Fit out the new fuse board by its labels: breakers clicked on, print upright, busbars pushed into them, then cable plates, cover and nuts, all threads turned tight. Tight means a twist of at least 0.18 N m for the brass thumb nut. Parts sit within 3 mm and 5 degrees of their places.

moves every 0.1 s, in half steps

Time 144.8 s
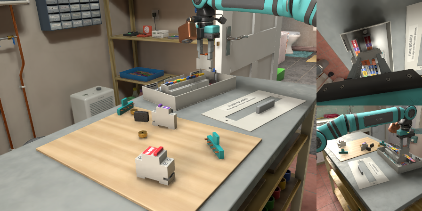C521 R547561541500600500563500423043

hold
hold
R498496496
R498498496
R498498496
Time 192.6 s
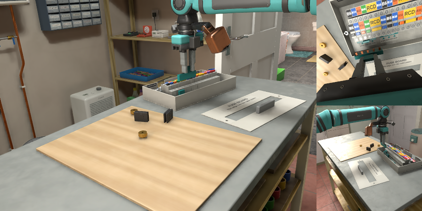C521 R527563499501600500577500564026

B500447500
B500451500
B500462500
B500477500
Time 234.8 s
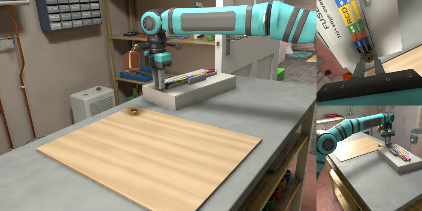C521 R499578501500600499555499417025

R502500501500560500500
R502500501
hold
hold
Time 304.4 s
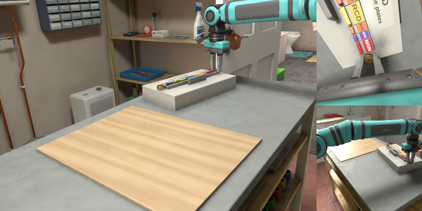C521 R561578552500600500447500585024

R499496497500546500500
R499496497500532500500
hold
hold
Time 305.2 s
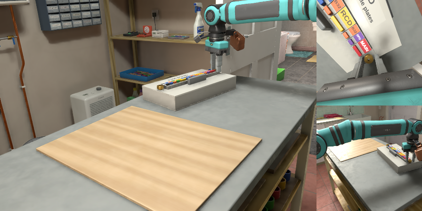C521 R561578552499600500463500593032

R502498497500502500500
R502488497
R501468498
R501442498
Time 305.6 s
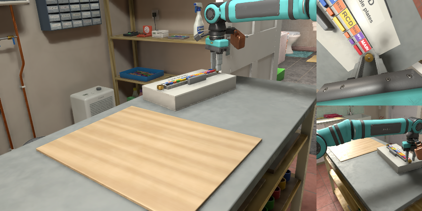C521 R561575552500600500464500593032

R502420497
R507404488
R516398477
R523400463
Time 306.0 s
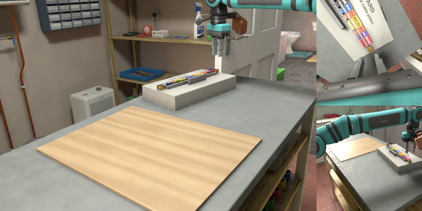C521 R562558550500600500464500593032

R533404450
R535418446
R532436451
R522460464
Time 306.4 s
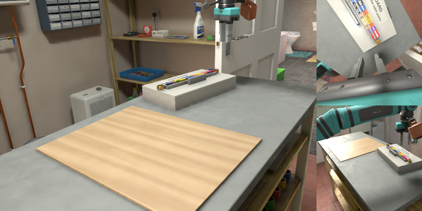C521 R568545541499600500464500593032

R511480481
R505492491
hold
hold
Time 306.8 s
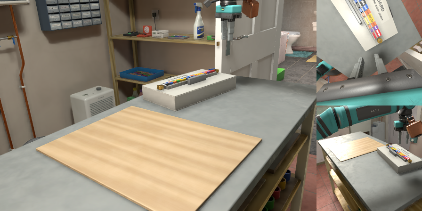C521 R569543540500600500464500593032

hold
hold
hold
hold
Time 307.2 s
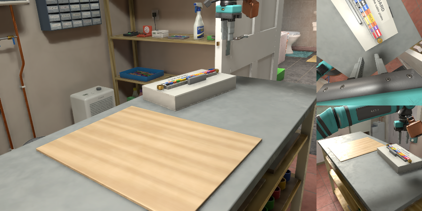C521 R569543540500600500464500593032

hold
hold
hold
hold
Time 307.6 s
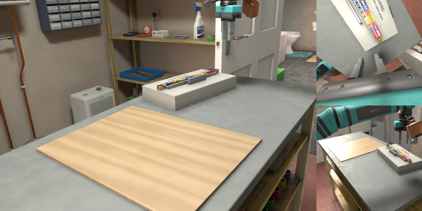C521 R569543540500600500464500593032

done
